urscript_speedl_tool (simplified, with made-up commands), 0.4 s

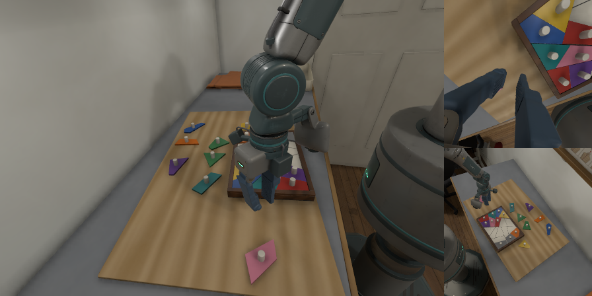R 65 352 295, 1 100 1, 85 -2 52, 23. Base. Camera 428, -5 59 81, 100 8 0

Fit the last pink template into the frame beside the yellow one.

speedl(in_tool([-0.140, -0.131, 0.034, 0.01, 0.00, -0.07]), a=5)
rq_move(189)
set_base([0.000, 0.000, 0.000])
